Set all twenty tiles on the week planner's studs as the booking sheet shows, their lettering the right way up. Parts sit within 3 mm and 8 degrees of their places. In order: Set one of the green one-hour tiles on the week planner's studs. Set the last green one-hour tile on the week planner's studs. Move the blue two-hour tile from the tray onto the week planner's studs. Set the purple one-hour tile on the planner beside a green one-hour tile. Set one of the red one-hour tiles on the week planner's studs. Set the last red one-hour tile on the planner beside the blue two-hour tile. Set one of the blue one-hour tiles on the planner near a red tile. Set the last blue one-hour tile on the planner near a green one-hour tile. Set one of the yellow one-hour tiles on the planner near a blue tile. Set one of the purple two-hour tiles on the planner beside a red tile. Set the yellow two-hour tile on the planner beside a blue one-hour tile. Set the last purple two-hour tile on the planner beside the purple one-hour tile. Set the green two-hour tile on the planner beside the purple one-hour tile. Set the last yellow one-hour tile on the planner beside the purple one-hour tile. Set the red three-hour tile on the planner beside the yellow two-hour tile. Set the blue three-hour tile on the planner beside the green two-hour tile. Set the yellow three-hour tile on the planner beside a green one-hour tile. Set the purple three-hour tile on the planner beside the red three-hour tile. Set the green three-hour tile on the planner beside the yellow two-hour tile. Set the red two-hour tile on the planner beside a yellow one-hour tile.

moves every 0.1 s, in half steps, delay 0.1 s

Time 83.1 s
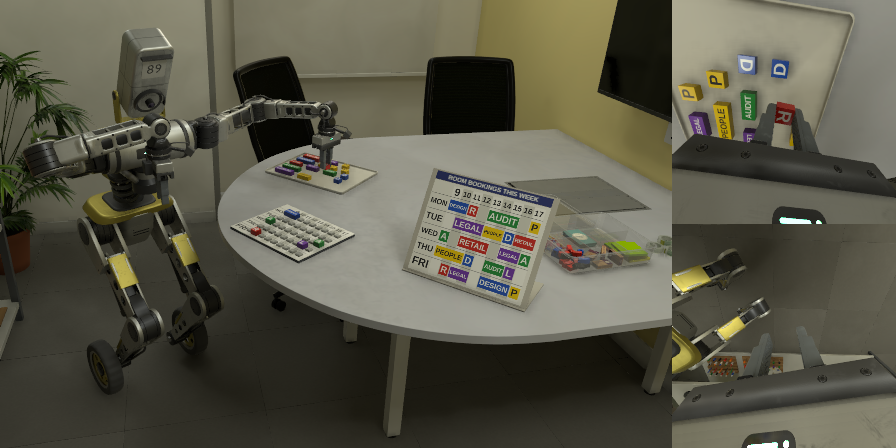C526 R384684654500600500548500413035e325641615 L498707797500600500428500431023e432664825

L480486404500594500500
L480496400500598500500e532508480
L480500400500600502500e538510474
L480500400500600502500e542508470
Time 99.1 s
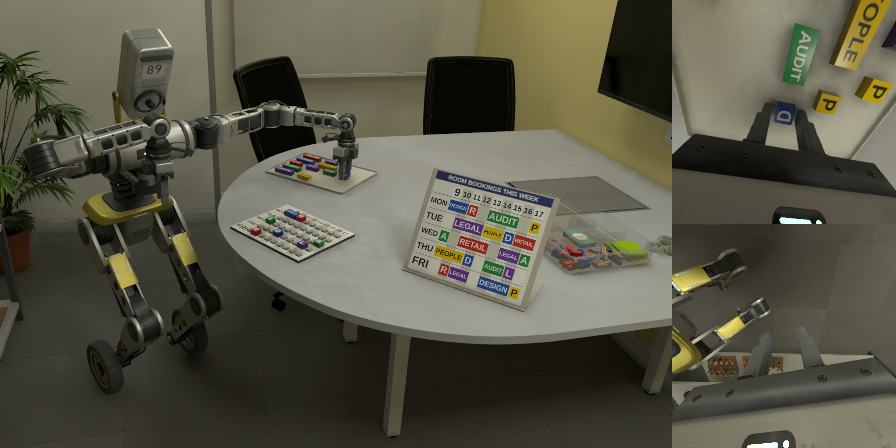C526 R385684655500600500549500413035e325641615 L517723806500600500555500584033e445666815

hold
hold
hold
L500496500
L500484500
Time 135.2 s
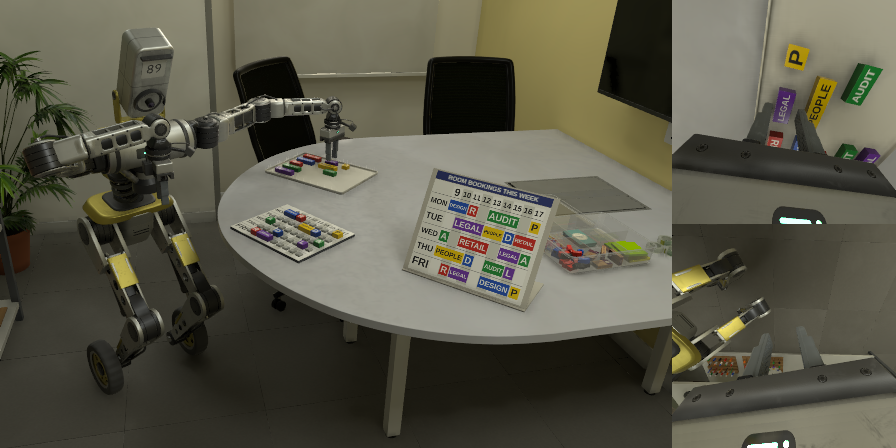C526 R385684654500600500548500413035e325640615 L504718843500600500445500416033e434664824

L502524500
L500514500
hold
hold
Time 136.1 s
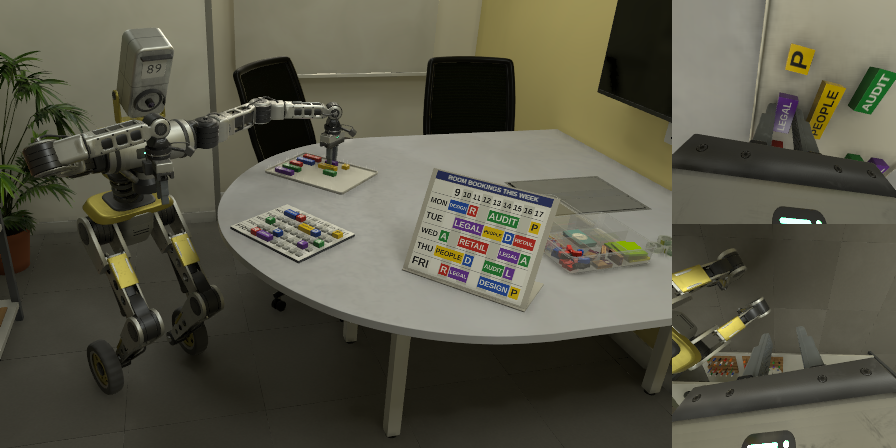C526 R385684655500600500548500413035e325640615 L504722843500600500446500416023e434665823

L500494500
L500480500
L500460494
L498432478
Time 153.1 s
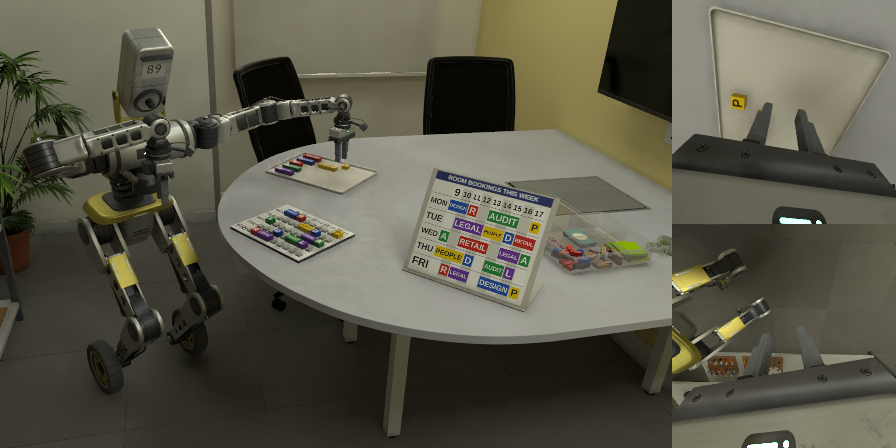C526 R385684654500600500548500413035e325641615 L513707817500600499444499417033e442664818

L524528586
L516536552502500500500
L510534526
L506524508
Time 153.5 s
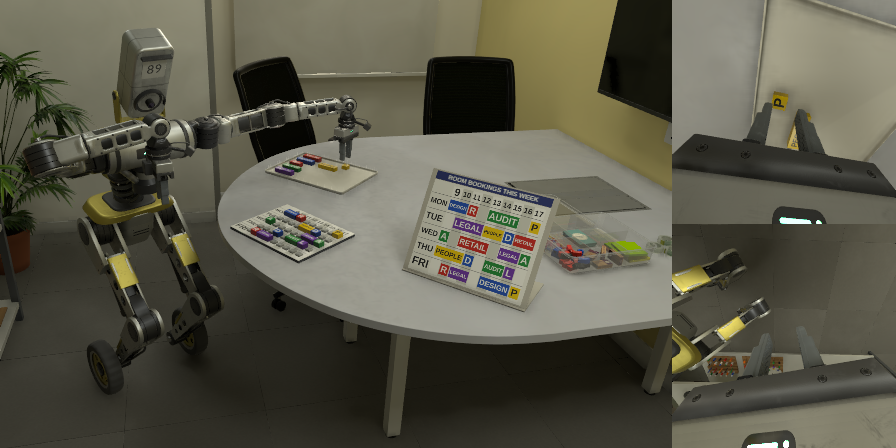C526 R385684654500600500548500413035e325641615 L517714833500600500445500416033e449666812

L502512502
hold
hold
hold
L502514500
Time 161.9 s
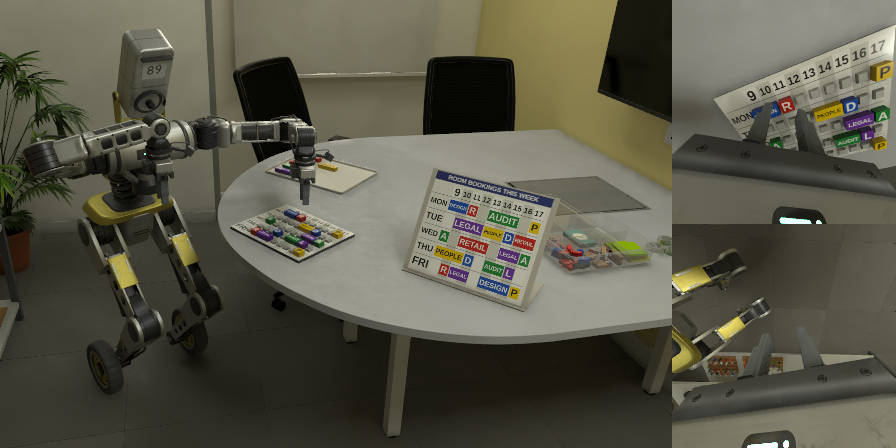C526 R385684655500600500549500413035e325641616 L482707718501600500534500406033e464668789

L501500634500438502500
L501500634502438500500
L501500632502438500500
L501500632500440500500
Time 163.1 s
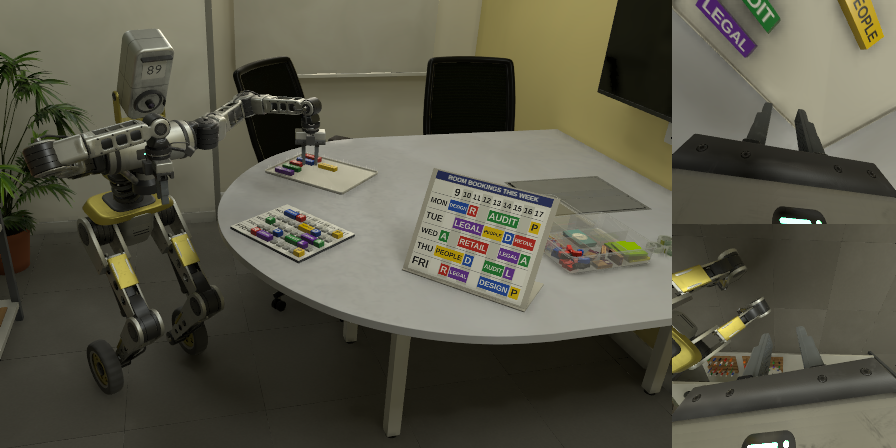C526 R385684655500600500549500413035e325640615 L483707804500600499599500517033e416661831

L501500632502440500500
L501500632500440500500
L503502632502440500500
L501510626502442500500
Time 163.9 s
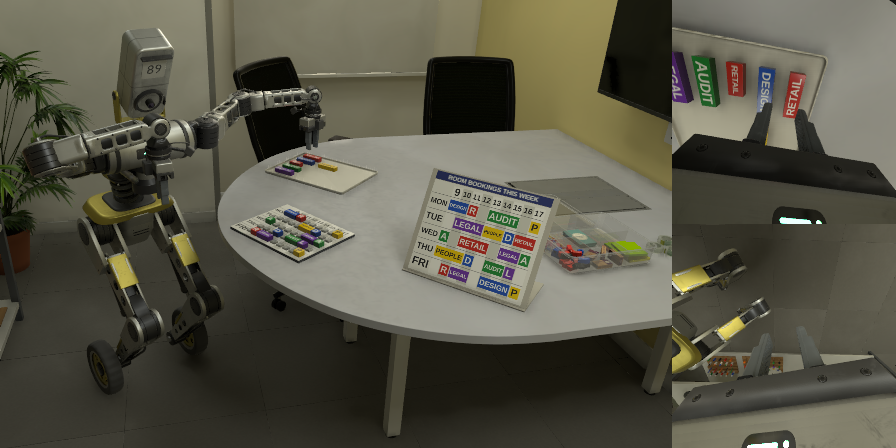C526 R385684655500600500548500413035e325641615 L484711853500600500558500581033e415661832

L502518504500498500500
L502508498
L502502498
hold
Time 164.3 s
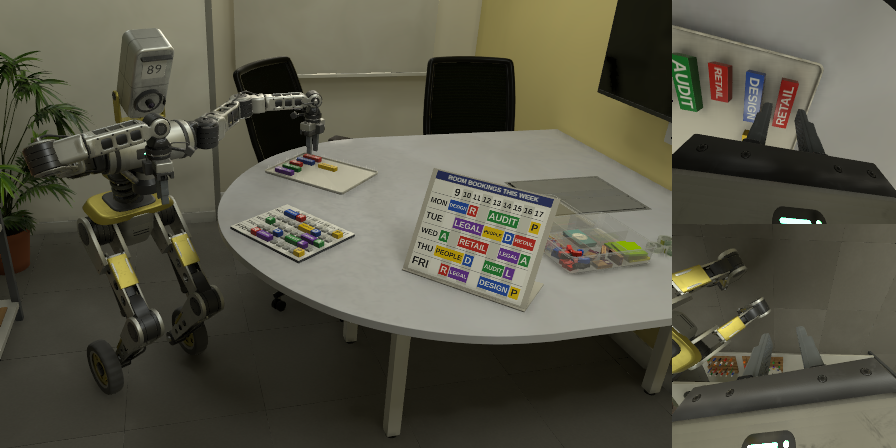C526 R385684654500600500548500413035e325640615 L484715856500600500555500584033e416663832

hold
L502516500
L504530498
L502534498
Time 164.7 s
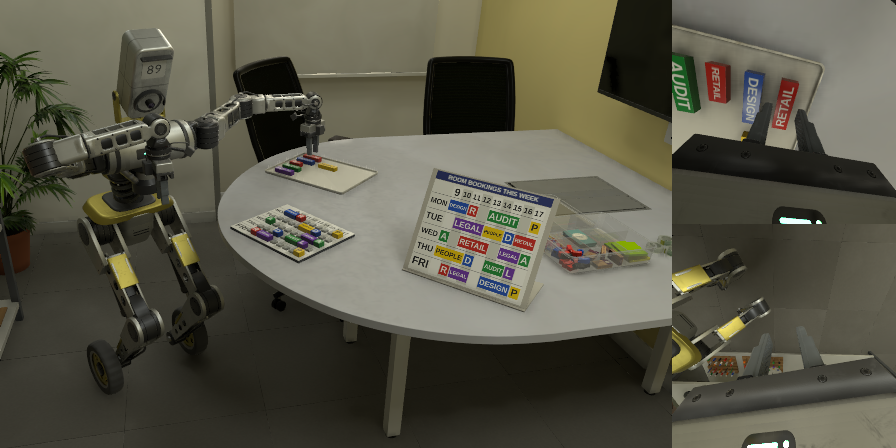C526 R385684654500600500548500413035e325640615 L484717856500600500555500584033e416663832

L500528498
L500518500
hold
L500500500
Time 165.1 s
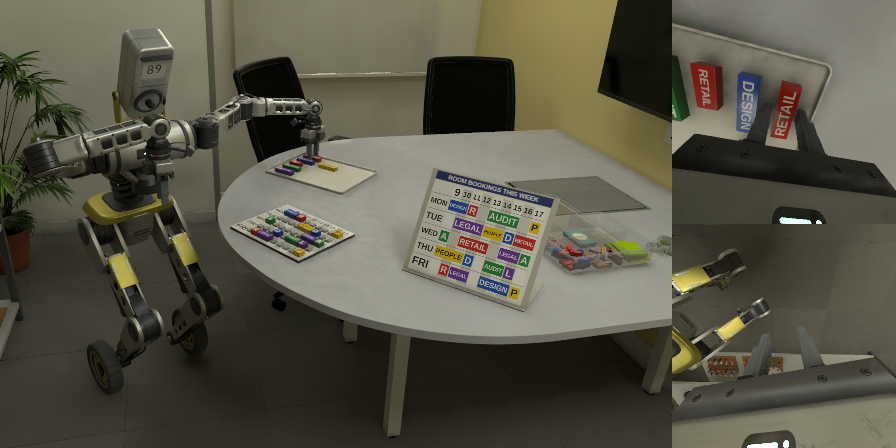C526 R385684655500600500548500413035e325640615 L484723856500600500555500584033e416665832

hold
L500500500500500500467
hold
hold
hold
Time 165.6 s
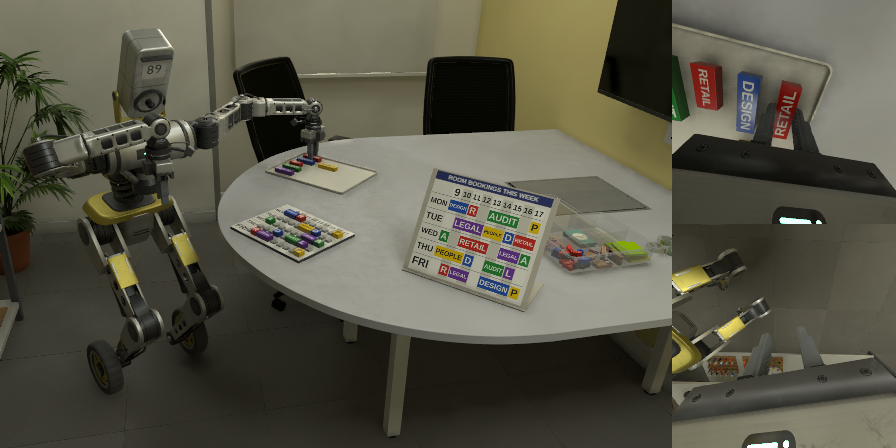C526 R385684654500600500548500413035e325640615 L484722855500600500555500584023e416665832

L500498500
L500486500
L500466498500502500500
L498438484500510500500
L496420462500522500500e486476502
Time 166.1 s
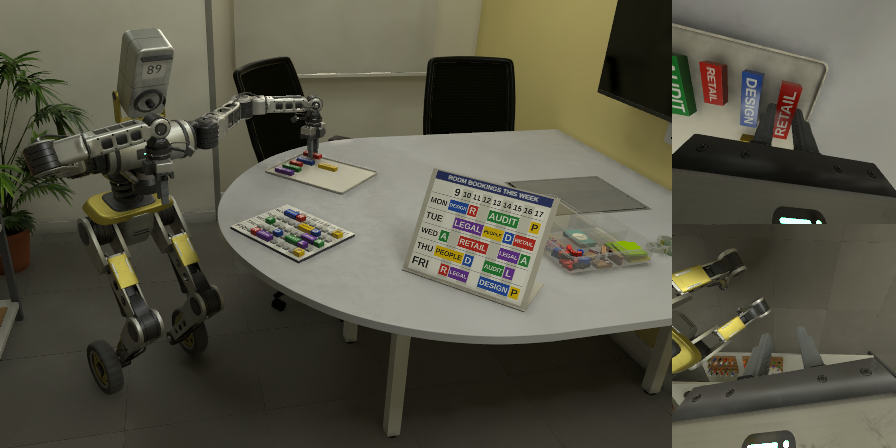C526 R385684655500600500548500413035e325640615 L484717855500600500556500583023e416664832

L494434426500542500500e478484504
L490464394500560502500e476496506
L489486376500570502500
L489498370498574500500
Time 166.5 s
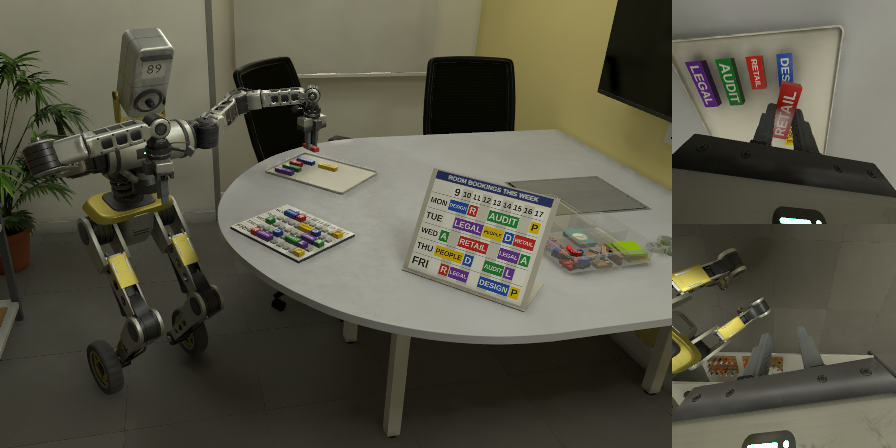C526 R385684654500600500549500413035e325640615 L483705837500600501581500559023e412660832

L489502366498574500500
L489502366498574502500e518508496
L489502366498576502500e534514492
L491502366498576500500
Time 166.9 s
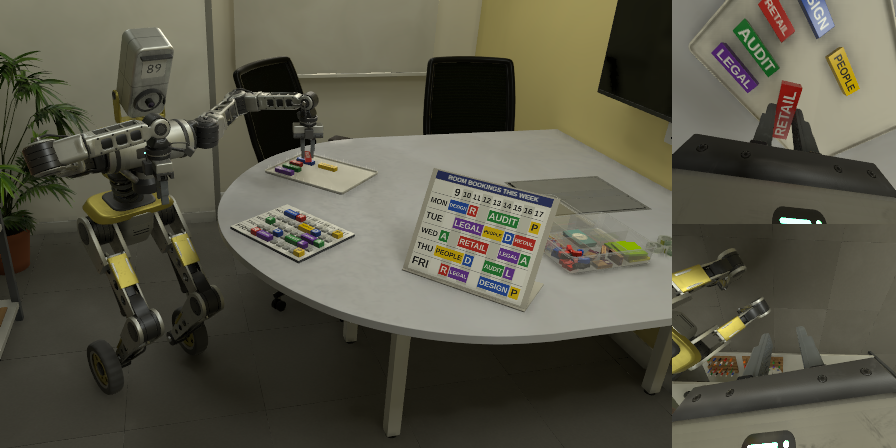C526 R384685654500600500548500413035e325640615 L480706809500600501600500507023e412660833

L491500368498574500500
L489502368500574502500
L489502368500576502500
L489500368498574500500e582512458
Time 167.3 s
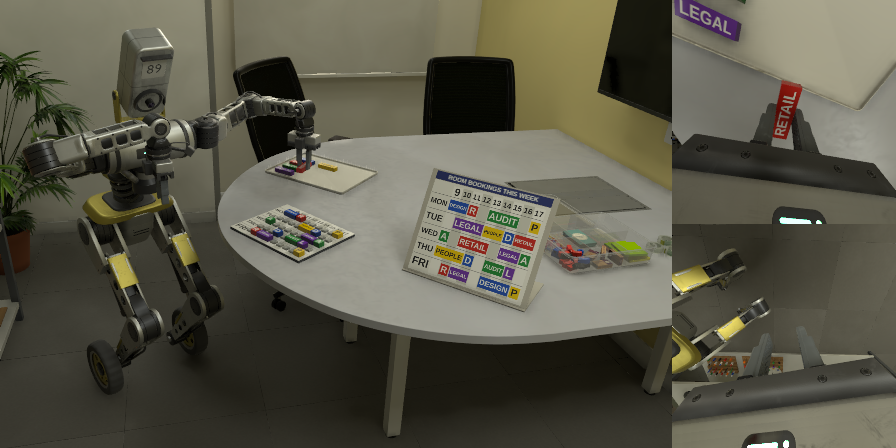C526 R385684655500600500548500413035e325640615 L478706780500600501588501453023e423662829

L489500368498574500500e588518448
L489500370498574500500
L491500370498574500500
L491502370500574500500
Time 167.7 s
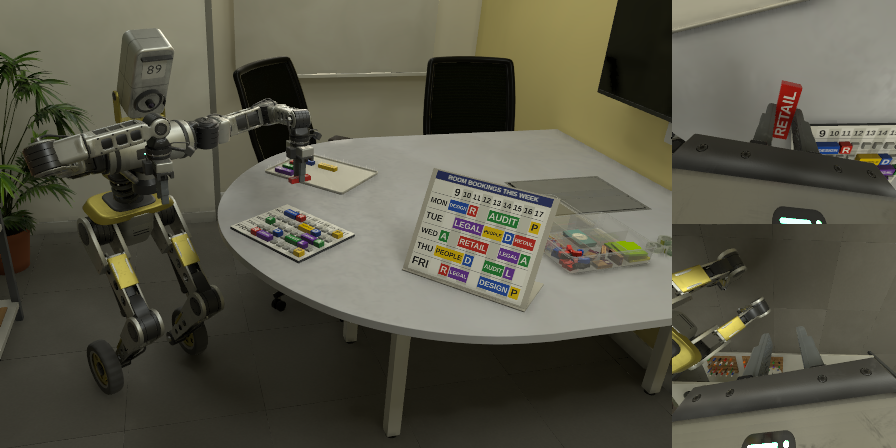C526 R385684655500600500549500413035e325640616 L475706749500600500543500410023e447665813

L491502368500574500500
L489500368498572500500
L489500368498572500500e563508382
L489500370498574500500
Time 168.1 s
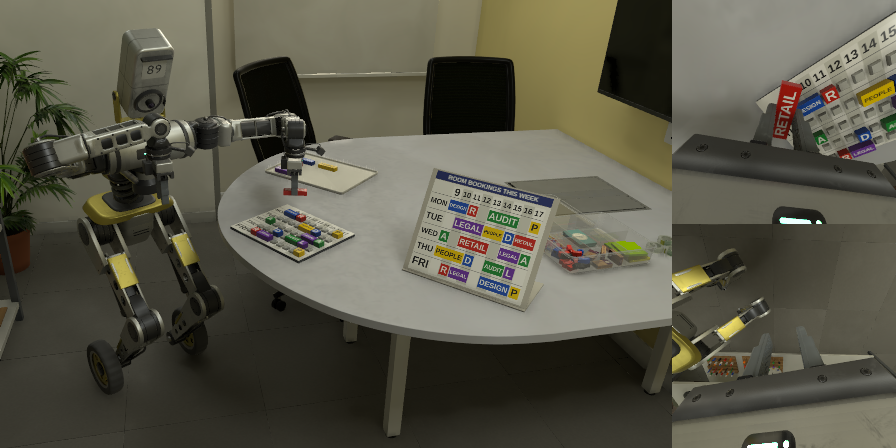C526 R385684655500600500549500413035e325640616 L473706720500600501489501401023e464669789

L489500370498574500500
L489504374500572500500
L490512394500560500500
L494524422498544500500
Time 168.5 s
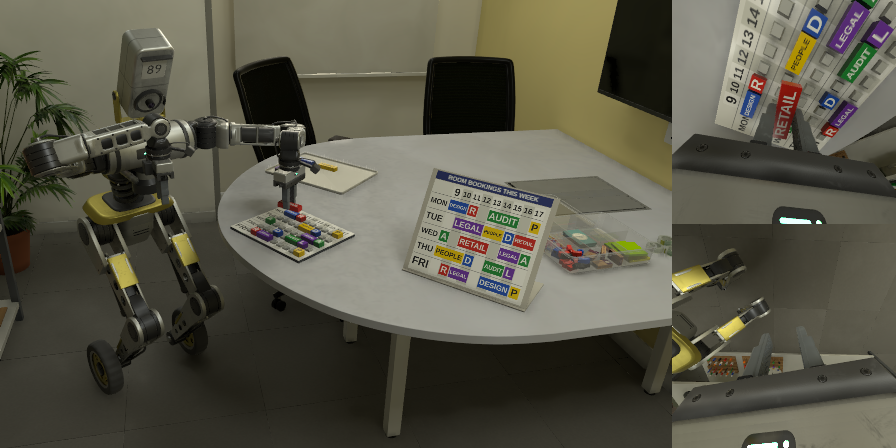C526 R385684654500600500548500413035e325640615 L470707694499600501441501419023e469670763

L498534458498524500500
L500538484
L500528498
L500516500498500500500
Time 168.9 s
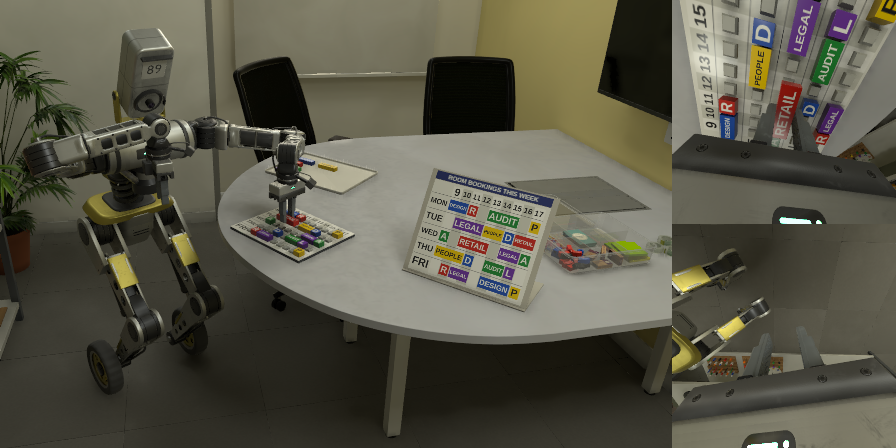C526 R385684655500600500549500413035e325640615 L470714688500600501433500426023e469673759

hold
hold
hold
L502510502
L502520502
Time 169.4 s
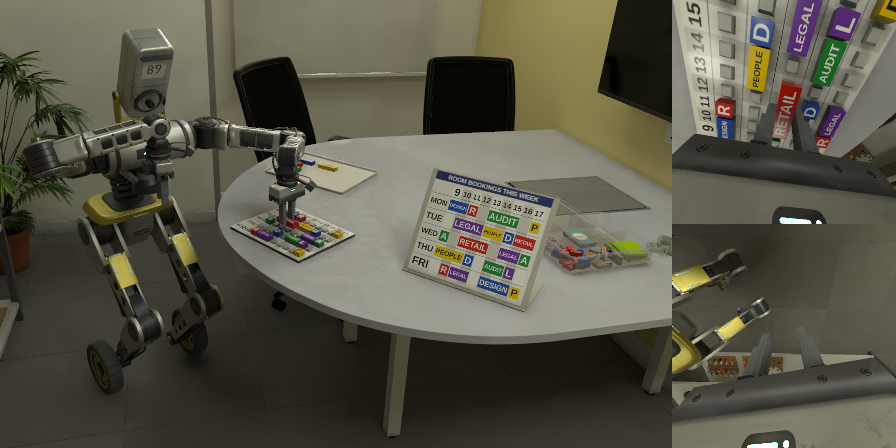C526 R385684654500600500548500413035e325640615 L470715688500600500433500426023e469673759

L502526502
L500524500
L500520500500500498500
L500514500
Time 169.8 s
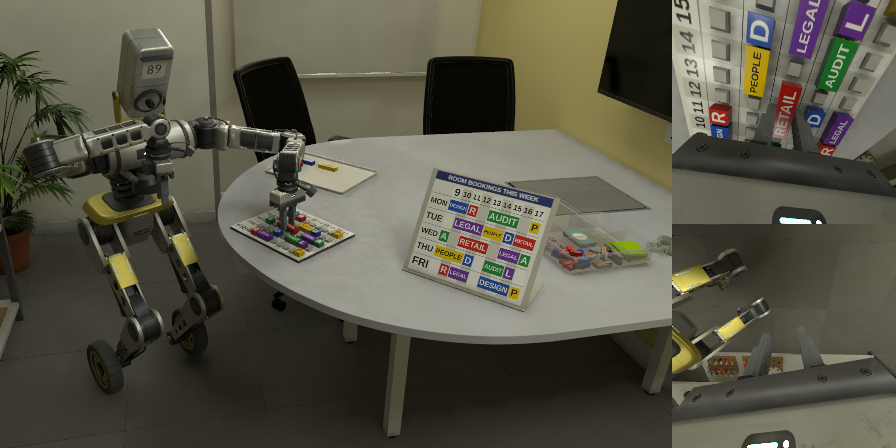C526 R385684654500600500548500413035e325640615 L470720688500600500433500426023e469675760

L500508500
hold
hold
L500500500
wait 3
L500500500500500500510
hold
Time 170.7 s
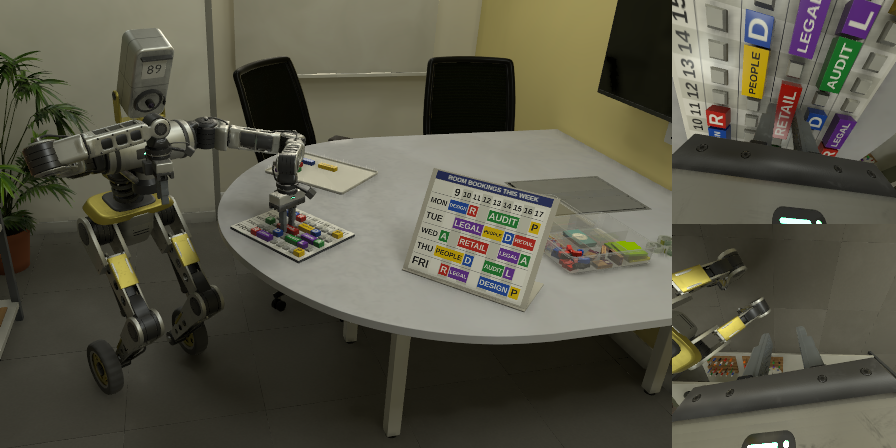C526 R385684654500600500548500413035e325640615 L470721689500600500433500426023e469676760

hold
hold
L500496500
L500484500
L500462506
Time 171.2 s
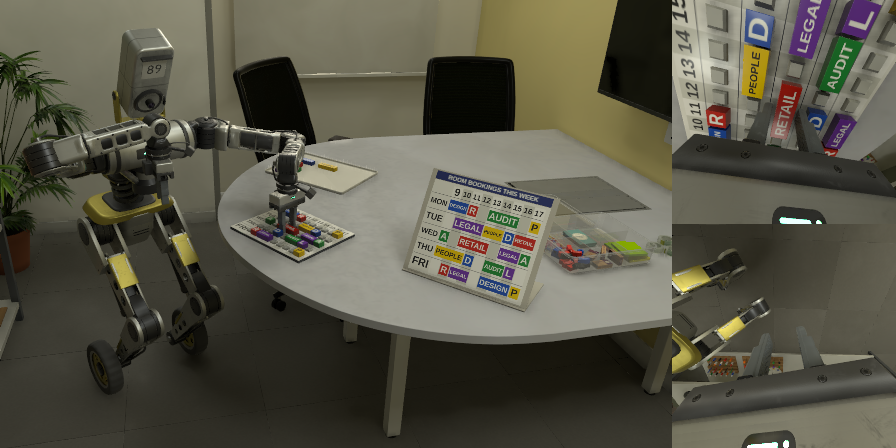C526 R385684654500600500548500413035e325640615 L470720689500600500433500426033e469675760

L502438524
L502432550500498500500
L504454586
L506482612500496502500
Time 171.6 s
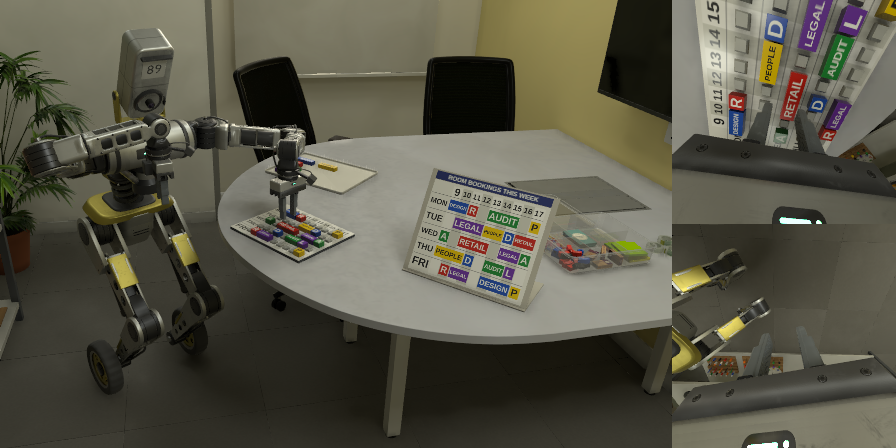C526 R385684654500600500548500413035e325640615 L471709694501600500433500426033e469672764

L505496626
L505500628502496500500
L505500630502496500500
L505500630
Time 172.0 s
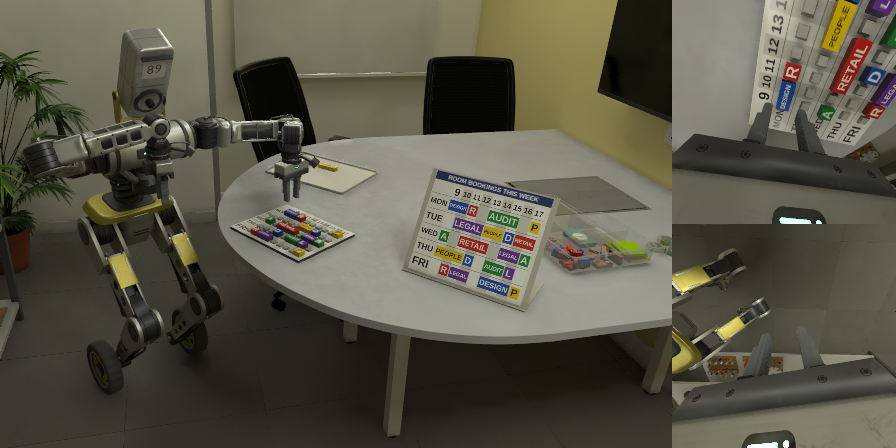C526 R385684655500600500548500413035e325640615 L472707720500600500435500424033e464670789

L505500628500496500500
L505500628
L505500628502496500500
L505500628502496502500e404488578
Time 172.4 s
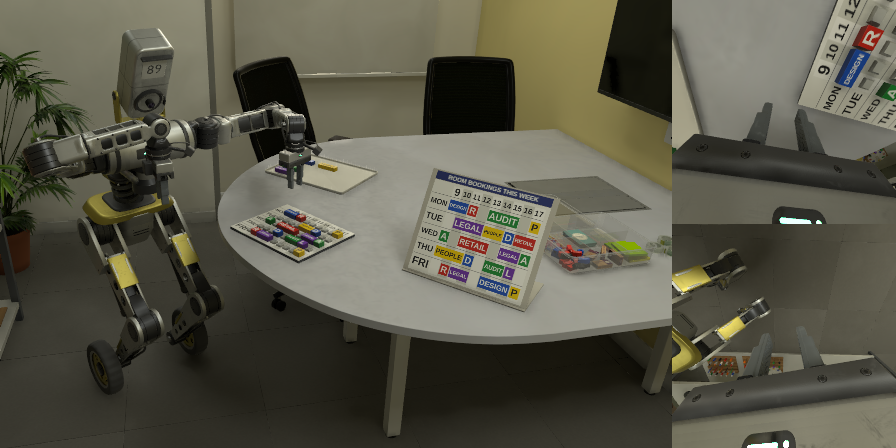C526 R385684654500600500548500413035e325640615 L473707751501600500437500422033e441663818

L505500630500496502500
L505500630500496500500
L505500628502496500500
L505500628502496500500
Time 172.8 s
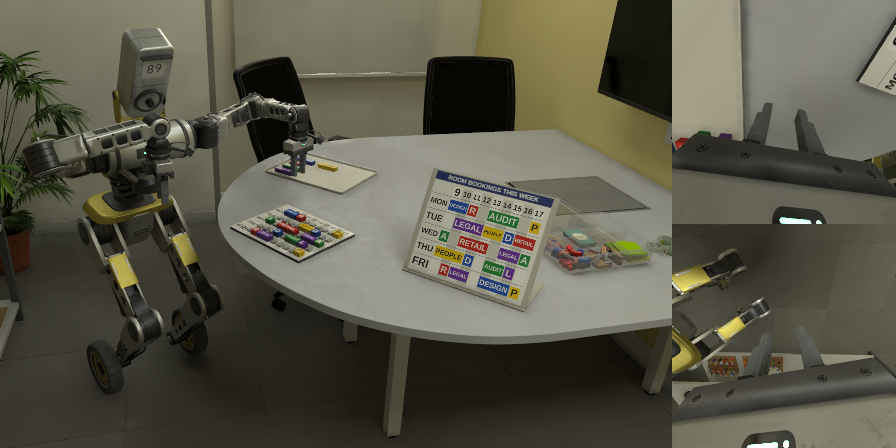C526 R385684655500600500548500413035e325640615 L474707779500600500440500420033e421661830

L505500628502496500500e430500522
L505498628502496500500e440504516
L507498628500496500500e454502510
L505500628e466498506
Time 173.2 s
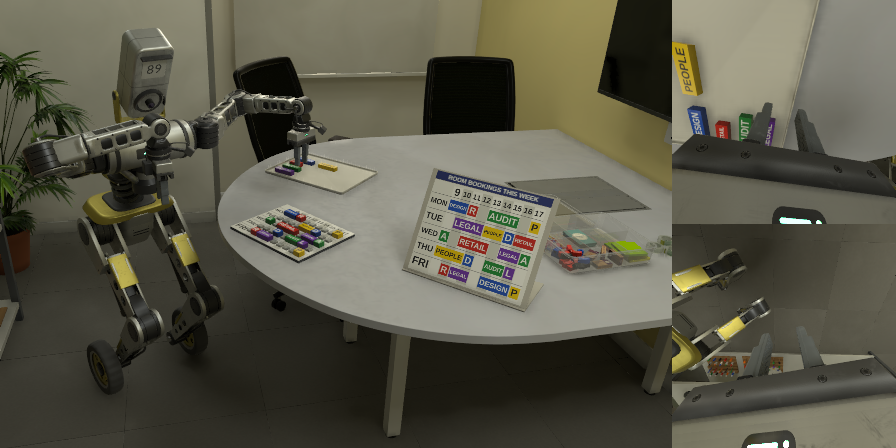C526 R385685654500600500548500413035e325641615 L475707807500600500442500418033e408662833

L505502628502496500500e476500504
L505506626
L505516618502498500500
L506526598502498500500
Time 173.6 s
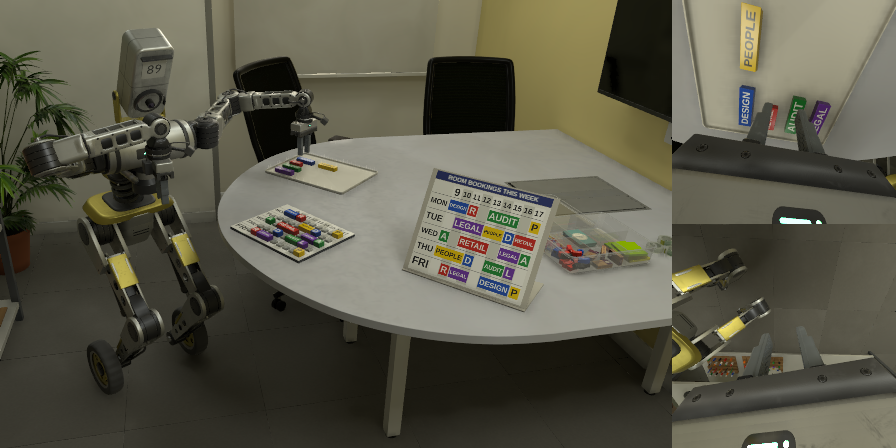C526 R385684654500600500549500413035e325640615 L476707831500600500444500417033e405661834

L506534562
L504534530
L504524510500500498500
L502512502
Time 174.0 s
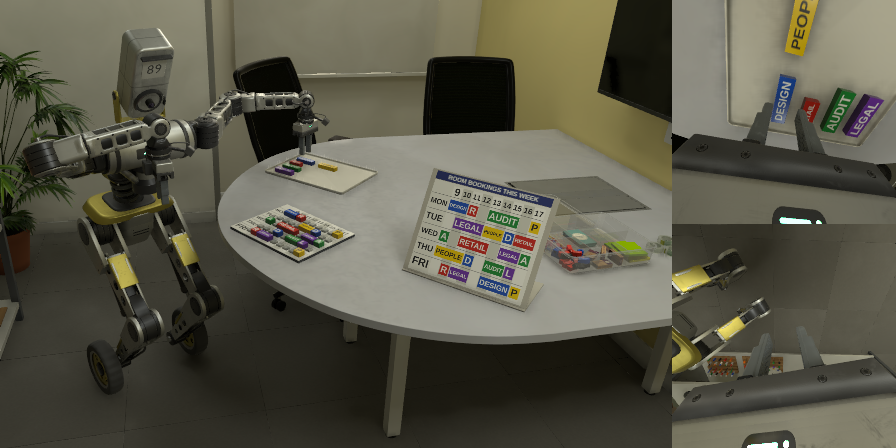C526 R385684655500600500548500413035e325640615 L477714846499600500445500416033e406662834

hold
L500502498
hold
L500500500
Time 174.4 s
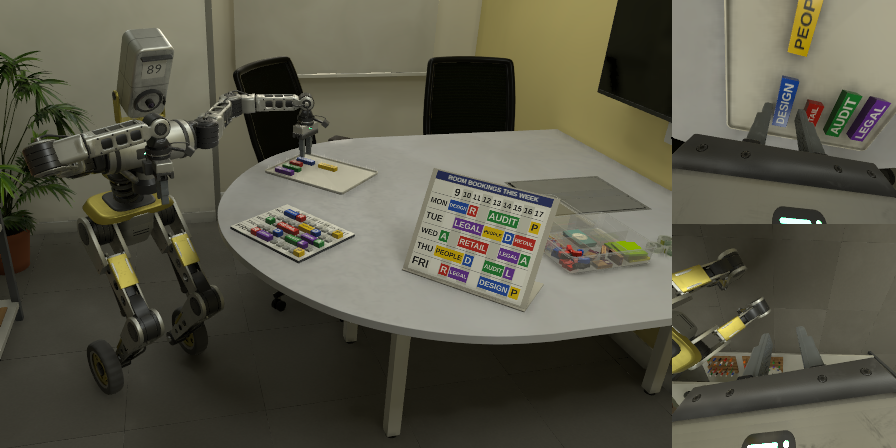C526 R385684654500600500548500413035e325640615 L477715846500600500445500416033e406663834

L500504500
L502518498500498500500e500510500
L502530498e500514500
L502532498e500512500
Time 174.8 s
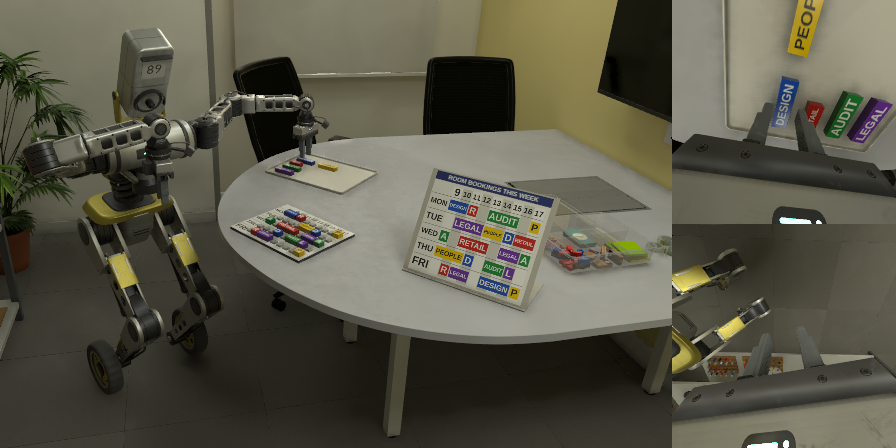C526 R385685654500600500548500413035e325641615 L477717846500600500446500416033e406664834

L500526500e502512502
hold
hold
hold
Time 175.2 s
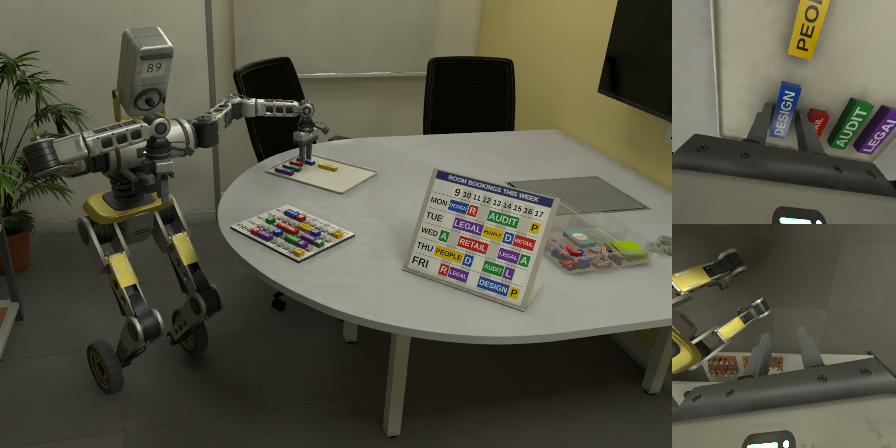C526 R385684655500600500549500413035e325639615 L477722846500600500446500416033e406666834

hold
L500500500
L500500500500500500467
hold
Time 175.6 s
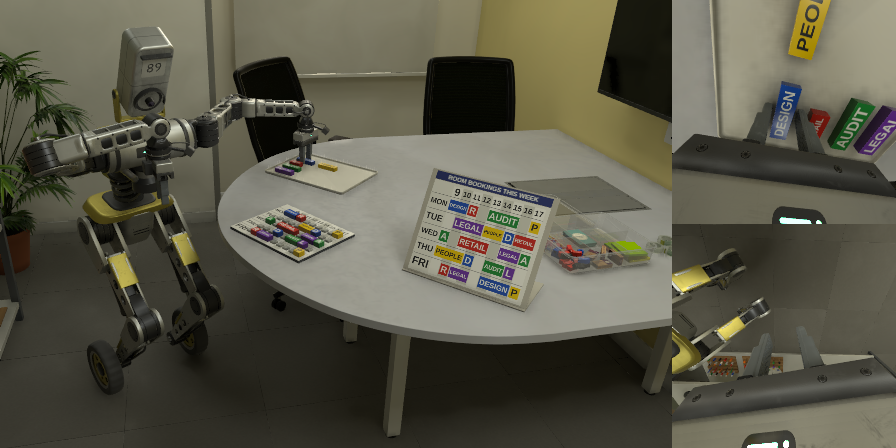C526 R385684654500600500548500413035e325640615 L477722846500600500446500416033e406666834

hold
hold
hold
L500488500
L500472498
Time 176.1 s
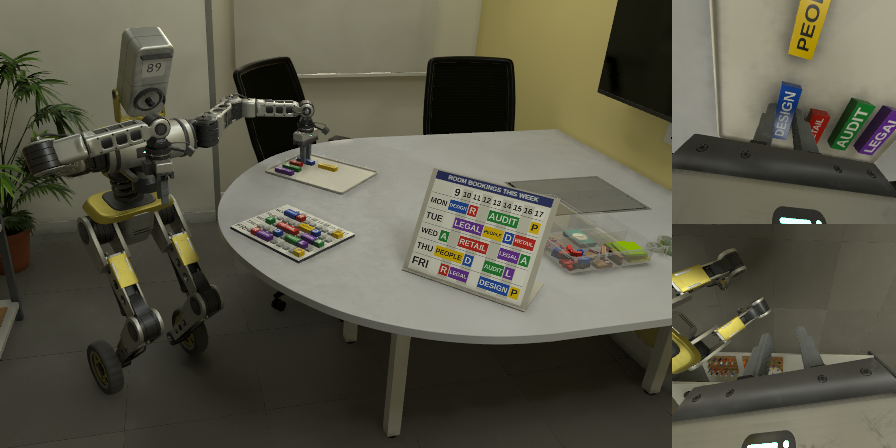C526 R385684655500600500548500413035e325640615 L477721846500600500446500416023e406666834

L500444484
L498420466
L498430432500502500500e498484500
L496458398
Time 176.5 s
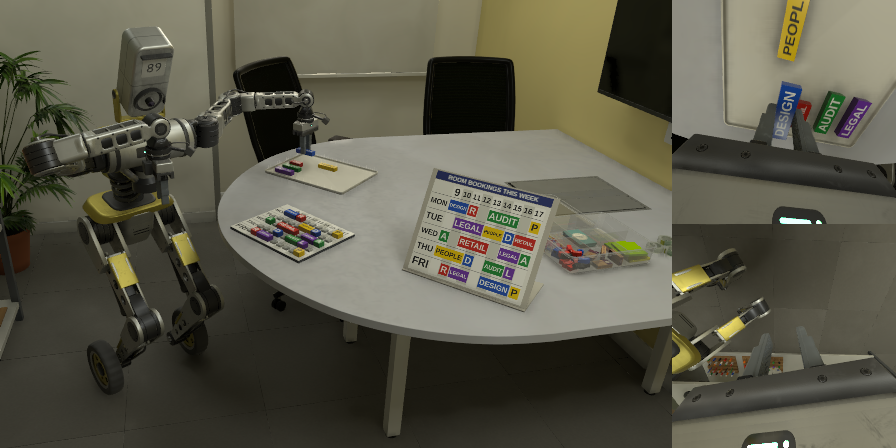C526 R385684654500600500549500413035e325640615 L477709841500600500446500416023e406662834

L497484376500504502500
L495496366500504502500
L497500362498504500500e532506494
L497502362498504500500
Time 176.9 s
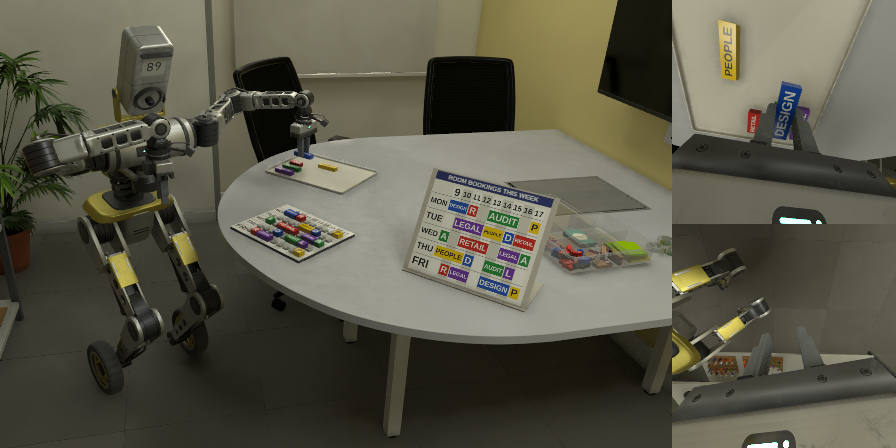C526 R385684654500600500548500413035e325639615 L476705814500600501444501417023e407660834

L497502364
L497500364498502500500
L497500364498504500500e582506470
L497502364e592510460
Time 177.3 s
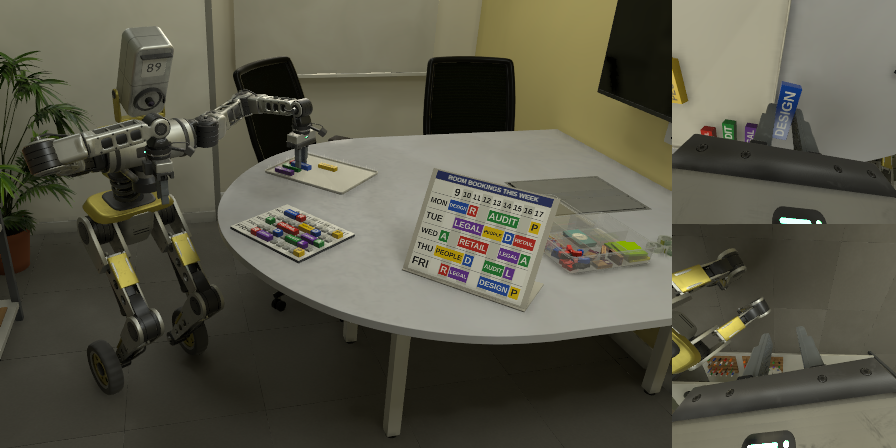C526 R385684655500600500548500413035e325640615 L475706781500600501441500419023e423661829

L497502364500504500500e598508448
L495500364e602512436
L497500364498504500500
L499500366
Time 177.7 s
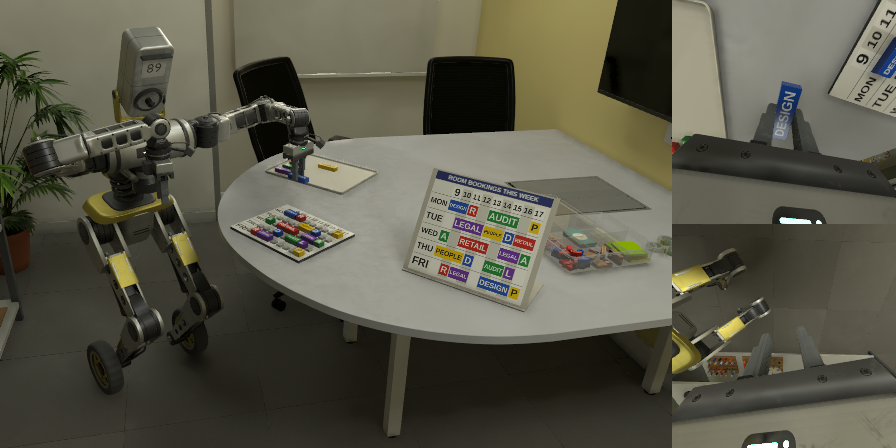C526 R385684655500600500548500413035e325640615 L475706751500600501439501421023e445664816

L497502366498502500500
L495500364500504500500
L495500364500504500500
L497500364498504500500
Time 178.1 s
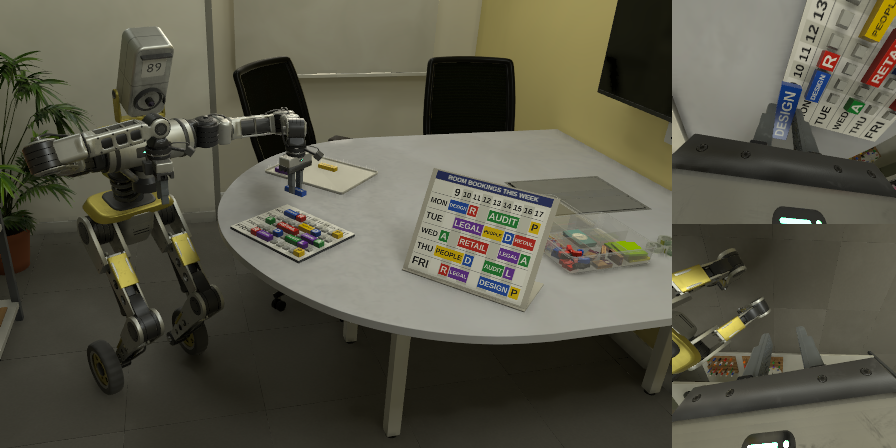C526 R385684654500600500548500413035e325640615 L474706722500600501437500422023e463668791

L497500364498504500500e543502372
L497500364e529498368
L497498364500504498500
L497500366
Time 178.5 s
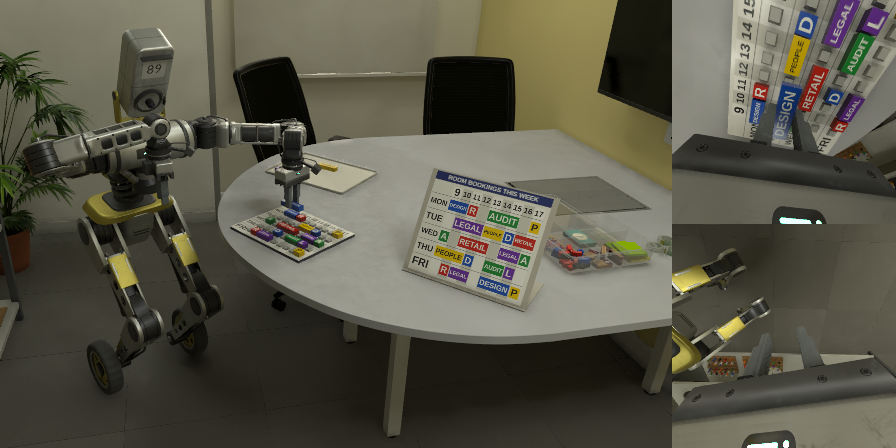C526 R385684654500600500548500413035e325640615 L473706697499600501436500423023e469669770

L497502366498504500500
L497502368498504500500
L498510386498504498500
L498520412498504498500
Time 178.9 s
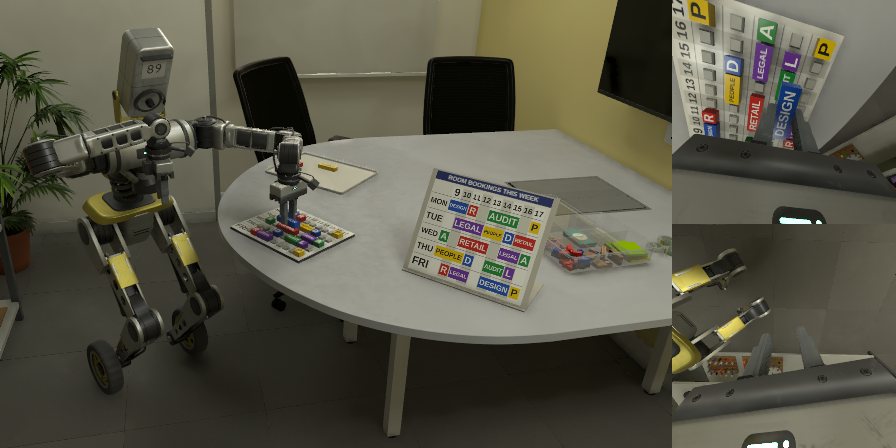C526 R385684654500600500548500413035e325640615 L472706668499600501434500425023e467668741

L502532450
L502538480
L504532496
L502518500
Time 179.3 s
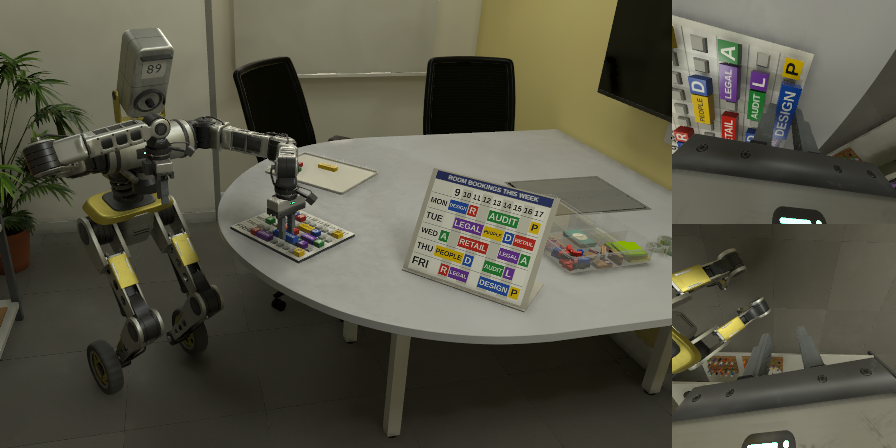C526 R385684655500600500549500413035e325640615 L472714659500600500433500426023e463670729

L500508502
hold
hold
hold
L498510502
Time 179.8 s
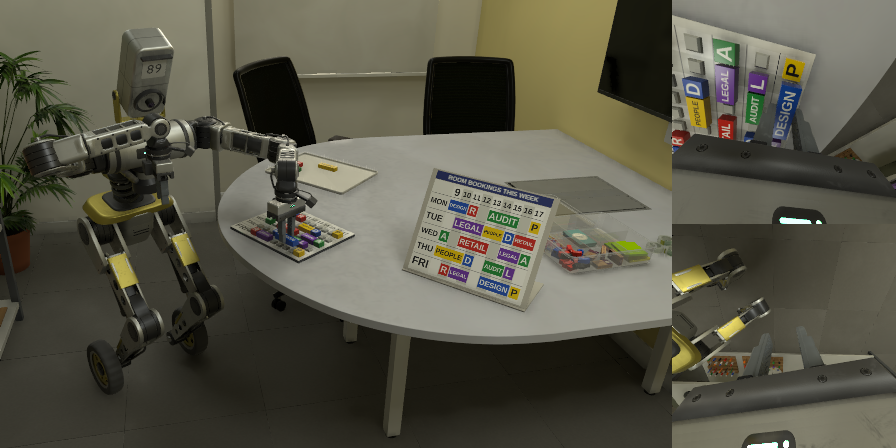C526 R385684654500600500548500413035e325640615 L472715659500600500433500426023e463670730

L496520506
L496524506
L498524502
L500522498
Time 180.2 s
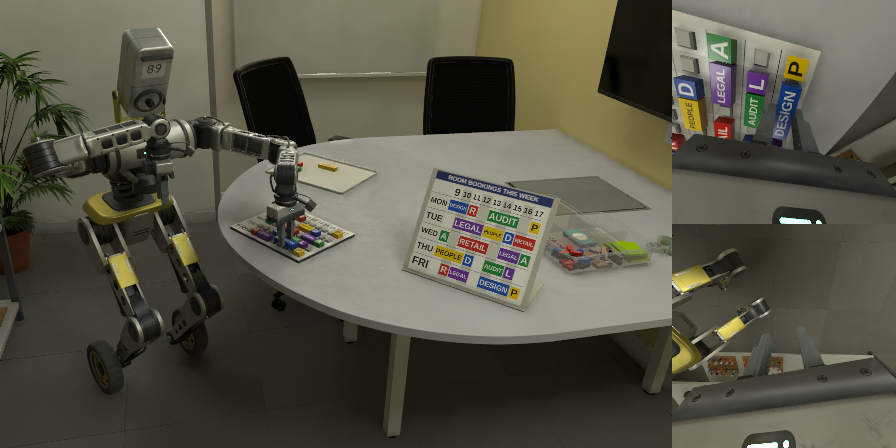C526 R385684655500600500548500413035e325640615 L471719660500600500433500426023e463673731

L500516500
hold
hold
L498504502
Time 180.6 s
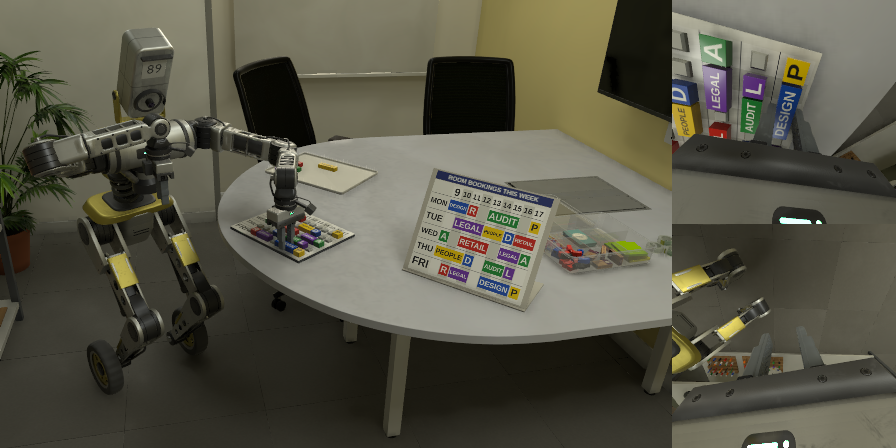C526 R385684654500600500548500413035e325640615 L471721659501600499433500426023e463674731

hold
hold
L500500500500500500500
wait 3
L500500500500500500510
hold
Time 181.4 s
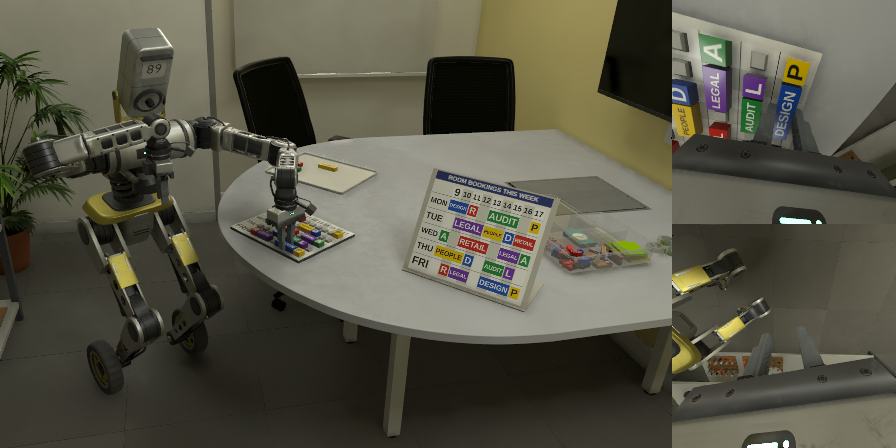C526 R385684654500600500548500413035e325640615 L471721659500600500433500426023e463674731

hold
L498490502
L498474504
L502450516
